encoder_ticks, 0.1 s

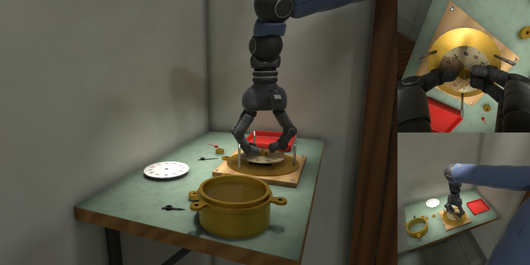R joints 119 22 -110 111 -73 21 102, 682 -17 46, 1 0 -100, 24 97 0, 26, tips 0 -25 158, 15 24 160, -15 23 160. Torso joints 451. Base. Camera 41 374 279, 92 -31 -23, -33 -94 -3
3401,2303,802,3315,1218,2290,3203,26,0,-25,158,15,24,160,-15,23,160,451,0,0,2048

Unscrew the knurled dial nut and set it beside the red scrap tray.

3385,2307,825,3313,1194,2284,3489,27,0,-26,158,15,24,160,-15,23,160,449,0,0,2048
